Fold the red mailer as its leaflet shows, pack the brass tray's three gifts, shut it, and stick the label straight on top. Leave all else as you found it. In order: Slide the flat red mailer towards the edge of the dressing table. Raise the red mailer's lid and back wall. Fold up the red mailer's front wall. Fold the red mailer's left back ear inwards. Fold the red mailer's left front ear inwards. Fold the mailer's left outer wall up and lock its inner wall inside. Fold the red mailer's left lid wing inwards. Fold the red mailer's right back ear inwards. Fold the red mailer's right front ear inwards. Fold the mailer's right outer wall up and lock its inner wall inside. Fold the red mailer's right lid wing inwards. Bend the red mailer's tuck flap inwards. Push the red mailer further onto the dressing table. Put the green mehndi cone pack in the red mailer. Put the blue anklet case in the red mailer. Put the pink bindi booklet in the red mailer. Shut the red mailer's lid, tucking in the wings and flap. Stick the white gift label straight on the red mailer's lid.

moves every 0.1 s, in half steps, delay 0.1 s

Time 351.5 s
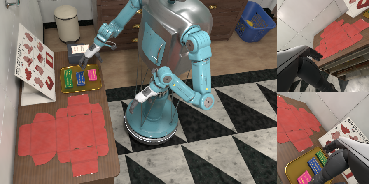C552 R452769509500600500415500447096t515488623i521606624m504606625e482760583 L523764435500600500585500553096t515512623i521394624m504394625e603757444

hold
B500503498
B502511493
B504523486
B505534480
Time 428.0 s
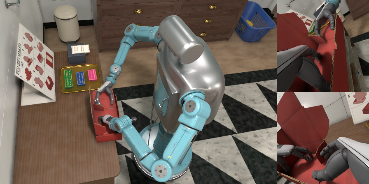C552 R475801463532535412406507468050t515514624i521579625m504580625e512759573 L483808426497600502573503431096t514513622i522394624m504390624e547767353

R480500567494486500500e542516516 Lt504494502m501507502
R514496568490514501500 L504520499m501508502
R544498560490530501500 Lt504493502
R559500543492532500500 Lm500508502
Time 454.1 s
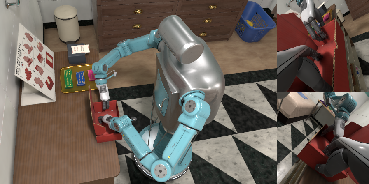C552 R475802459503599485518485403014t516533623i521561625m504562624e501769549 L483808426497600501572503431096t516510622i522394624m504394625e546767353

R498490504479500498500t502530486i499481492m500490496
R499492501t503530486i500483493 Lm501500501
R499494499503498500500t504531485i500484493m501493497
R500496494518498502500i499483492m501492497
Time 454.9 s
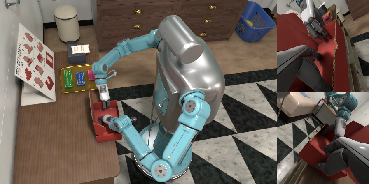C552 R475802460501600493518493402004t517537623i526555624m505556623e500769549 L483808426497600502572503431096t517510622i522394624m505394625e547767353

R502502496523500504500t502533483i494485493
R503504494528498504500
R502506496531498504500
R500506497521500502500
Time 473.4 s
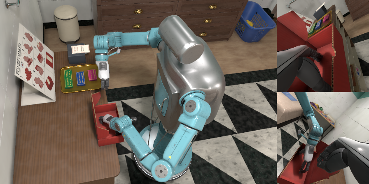C552 R475749451501599487507487401000t514543623i521553625m504549625e484746540 L483808426497600502572504431096t516511622i522394624m504398626e547767353

R448450444 Lm499497501
R441472448 Lm499496500
R442496458 Lm499495500
R463516477 Lm498495500
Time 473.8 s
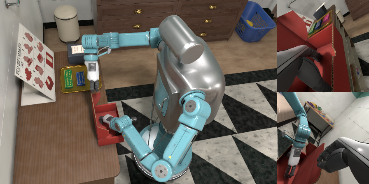C552 R464740440502599487507487401000t514543623i521553625m504549625e479737525 L483808426497600502572503431096t516510622i522394624m504397626e547767353

R492526494 Lm498494500
R515526505 Lt502497500m498493500
R529520508 Lt503497500
R535522508t500510496i499493497m501497498 Lm498492500
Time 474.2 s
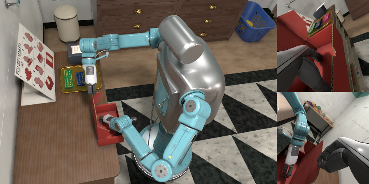C552 R464743438501599486507486401000t514543623i521553625m504549625e479738524 L483808426497600502572503431096t515510622i522394624m504397626e547767353

R534532510t502522490i498484493m501492496
R531542507t504532482i498478488m501488493 Lm499492500
R525550507t505529484i499477488
R518562505
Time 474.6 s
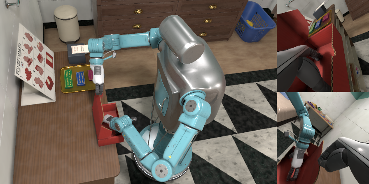C552 R472745440500599485507485401000t514549621i520554625m505550625e480742528 L483808426498600501572503431096t515509622i522394624m503391625e547767353

R511568503 Lt504498501m500499500
R506558503t504527484
R501550501 Lm500502500
R494550500 Lm500502500
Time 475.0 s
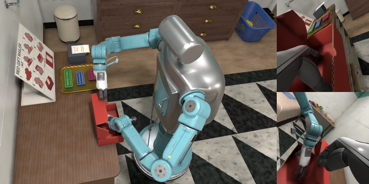C552 R475757441501599486507486401000t515549621i522553625m506549625e482749531 L483808426498600501572502431096t516511622i522394624m504389625e546767353

R489548500 Lm500503500
R482546498m499489494 Lm500504501
R480540496
R487526498 Lm500505502
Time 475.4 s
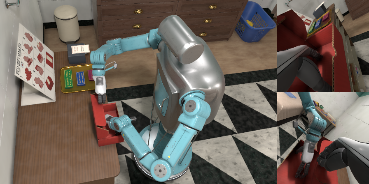C552 R473765440501599486507486401000t515549621i522553625m505549625e485753532 L483808426498600501572502431096t516511622i522394624m504389624e546767353

R494512500500500500500 Lm500506502
Rt504523487i497481490m500491495 Lm500507502
R500498500t502515492i498486494m499493497
R510478502t501508495i499491496m499496498 Lm500508502
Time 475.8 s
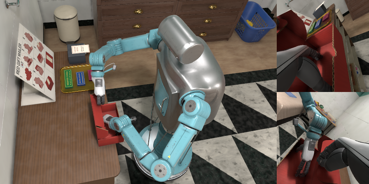C552 R472767440501599486507486401000t515549621i522553625m505549625e485754532 L483808426498600501572502431096t516511622i522394624m504390624e546767353

R515458505t500500499i499497499m499499500 Lt502496501m500509502
R513448505t499494501i498501501m500501501
R505446506i499501501 Lm501510502
R499452517 Lm501511502
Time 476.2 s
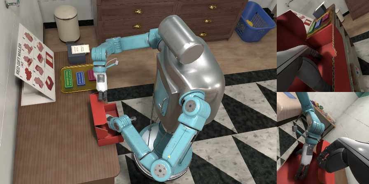C552 R475758441501599486507486401000t514546621i522554626m503549625e484751532 L483808426498600501572502431096t516511622i522394624m504390624e546767353

R497462530m500501500
R497466535i500499499e496478528 Lm500512502
R499470531
R498482518 Lm500512503
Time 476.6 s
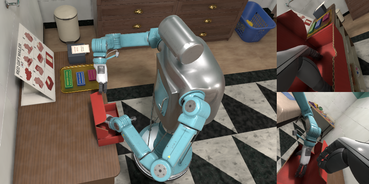C552 R475749447501599486507486401000t514544622i522554626m503550625e482746535 L483808426498600501572502431096t516512622i522394624m504392624e546767353

Lm501512503
Ri499499500
Rt499499501
hold
Rm501499500
R499502499t499500500i500498499
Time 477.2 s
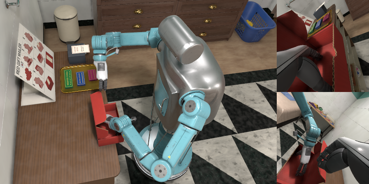C552 R475748449501599486507486401000t514544622i522554626m504550626e482744536 L483808426497600502572503431096t517512622i522394624m504393625e546767353

Lt501495501m500512502
hold
R499502499
hold
hold
R499500499
hold
hold
Ri499498499
Rt500499500m500500499 Lt501495501m500513502
hold
Ri500498500
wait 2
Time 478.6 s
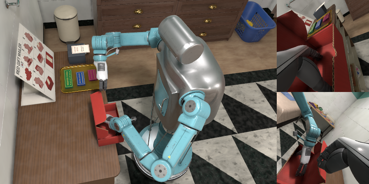C552 R475748449501599486507486401000t514544622i521553626m504550625e482744536 L483808426497600502572503431096t516512622i522394624m504393625e546767353

Rm500499500
Rt499500500 Lt500495501
hold
Lm500513501
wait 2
Lm501511502
hold
Lm501509502
Lm500508502
hold
Lm500507502
hold
Lm501506502
Rt499501500
Lm500505502
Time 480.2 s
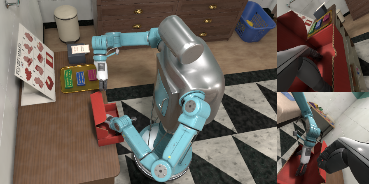C552 R475748449501599486507486401000t514544622i522553626m504550625e482744536 L483808426497600502572503431096t516511622i522394624m504396626e547767353

hold
Lm500504502
hold
Lm500503502
hold
Lm500502502
Lm500502501
Lm500501501
Lt500496501
Lm500501501
Lm500500501
Lm500499500
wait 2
Lm500499500
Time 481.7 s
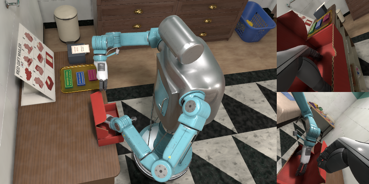C552 R475748449501599486507486401000t514544622i522553626m504550625e482744536 L483808426497600502573503431096t516511622i522394624m504395625e547767353

hold
Lm500498501
Lm500498501
hold
hold
Lm500497501
hold
hold
Lm500496500
hold
hold
Lm500496500
hold
Lm500495500
hold
hold
hold
hold
Lm500494500
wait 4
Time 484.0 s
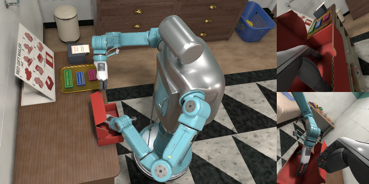C552 R475748449501599486507486401000t514544622i522553626m504550625e482744536 L483808426498600501573503431096t516510623i522394624m504391625e546767353

Lm499500500
hold
Lm500502500
Lm500503501
hold
Lm500504502
Lm500505502
Lm500506502
hold
Lm500507502
hold
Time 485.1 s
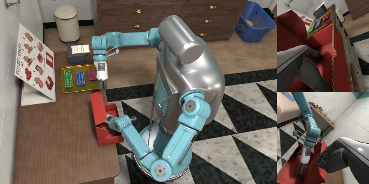C552 R475748449501599486507486401000t514544622i522553626m504550625e482744536 L483808426498600501572502431096t516511622i522394624m504391625e546767353

Lm500508502
Lm500509502
hold
Lm500510502
hold
Lm501511502
hold
Lm501512502
R494502503500502500500t500499500 L504518496
R475512523501514499500t499491502i500506501m500508502 L504504496m500513502
R454520545503530497500t499475502i501518501m499519502 L504488496500498497500
R446524556503536497500t500466501i500528500m499530501 L502486490501488501500m500510502
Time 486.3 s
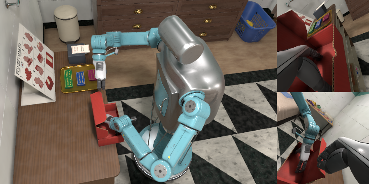C552 R471749452501599487500487401002t513539623i522556626m504555627e482745538 L483807426498600501573502431096t516509623i522394624m504397626e546767353

R446524556501536499500t501473500i499521500m500527499 L498492483504476504500t499502500m500499500
R446522556501536499500i499515499m501517498 L498500480505470506500t499504500m500492499
R446524556504538499500 L495500480505472509500m500491499
R444524557504538499500t500499500i500504499 L491500484504478507500t500502500m500494499
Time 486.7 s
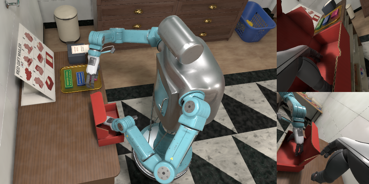C552 R459754464499599488473488404060t514508624i521583626m504584626e486746549 L483806423494600504583507445096t515511623i522394624m504398626e550768351

R446524556503536497500 L486500485504482504500t500501500
R446524556501536499500t501501501 L476500489
R446526556503536500500t501501500 L466500490e481492504
R444528557504536499500 L459500491e474490505
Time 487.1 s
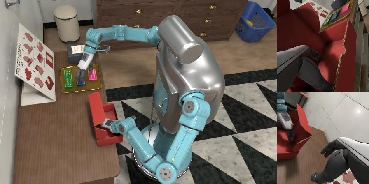C552 R447759476497600491448491415063t514508625i521585625m504586626e490747557 L479806420491599505588510454096t515512623i522394624m504394626e552769351

R444534557503538497500 L459502491e477492508
R446542556503538497500 L461502490
R446550556504536499500 L461500490
R444556555504536499500 L461500490
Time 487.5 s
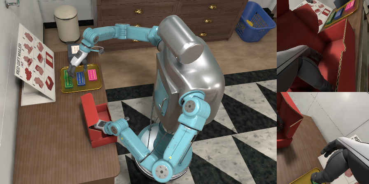C552 R435767489497600494426494433062t515509624i521585625m504586626e494747561 L470806418491599505588510454096t515512623i522394624m504394626e547767353

R446558556503536500500 L465494489
R446556556503536500500 L486460494
R446556556504536499500 L510422499501500504500
R447554555504538499500 L527412494504500510500
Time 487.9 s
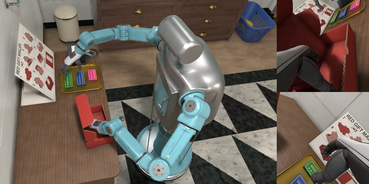C552 R423779501497600497411496455062t515509624i521585625m504586626e496751563 L465800416491599505588511454096t515512623i522394624m504394625e543765354

R448558553503536500500 L536422486508500514500
R460570540501526499500 L553444475512498522500
R474576524501516499500 L568462462515498527500
R488550511501508501500 L569470439516500529500
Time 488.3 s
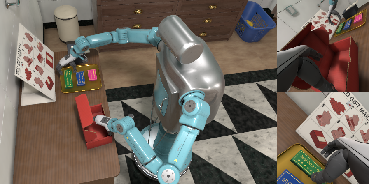C552 R413793511499600499403498476062t515509624i521585625m504586626e496754560 L474785413477597512586526456096t515512623i522394624m504394625e551761346

R499518501 L555470424517502525500
L536472433522508515500
R500500500 L519472453527512505500
L506474465524512499500
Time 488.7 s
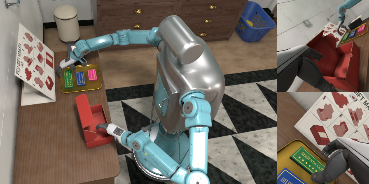C552 R413797512497600499403497478062t515509624i521585625m504586626e497757559 L484778400464589526579544458096t515512623i522394624m504394625e576747333

L500478473521508497500
L499482476520508498500
L499484476520508498500
L498482474521508497500
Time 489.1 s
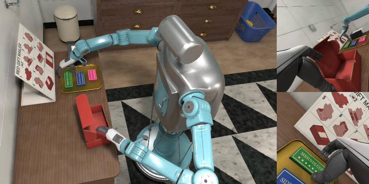C552 R413797512497600499403497478062t515509624i521585625m504586626e497757559 L485773394467584542577550460096t515512623i522394624m504394625e581736330

L499478476524510497500
L501482483518508499500
L500490494
hold
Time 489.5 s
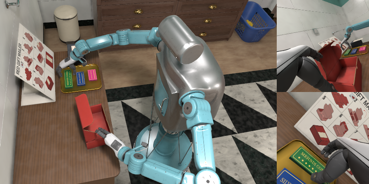C552 R413797512497600499403497478062t515509624i521585625m504586626e497757559 L485769390471578555575554463096t515512623i522394624m504394625e582737330

hold
hold
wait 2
R501500501 L504500502
hold
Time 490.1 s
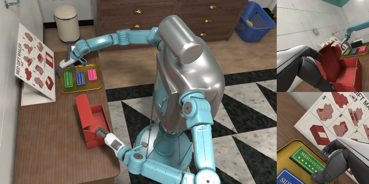C552 R413797512497600499403497478062t515509624i521585625m504586626e497757559 L485769391471578555575554463096t515512623i522394624m504394625e582738330

hold
hold
R503524500
R503546500
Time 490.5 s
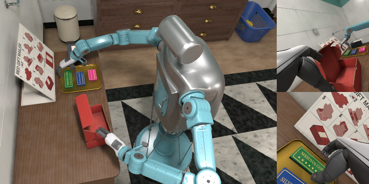C552 R413798512497600499403497478062t515509624i521585625m504586626e497756559 L485769391471578555575554463096t515512623i522394624m504394625e583737330

R503548500
R500536500
R500520500500502500500
hold
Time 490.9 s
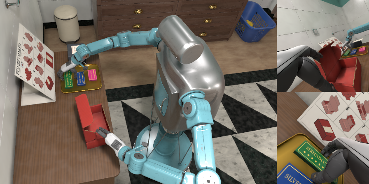C552 R413807512498600499402498478062t515509624i521585625m504586626e499760558 L485769391471578555575554463096t515512623i522394624m504394625e583737330

hold
Rt501499500
Rt501503500i500497500m500497500
R499504499t501505500i500495500m500495500
Ri500495500m500495500
R496506498t500506500i500495500m500495500
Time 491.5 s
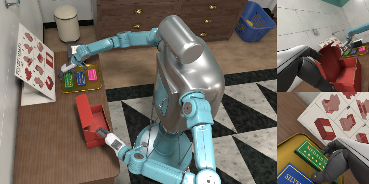C552 R413807512498600499402498479058t515509624i521582625m504583626e499760558 L485769391471578555575554463096t515512623i522394624m504394625e583737330

R497506500i500495500m500495500
Ri500495500m500495500
Rt501505500i500495500m500494500
Rt501505500i500495500m500494500
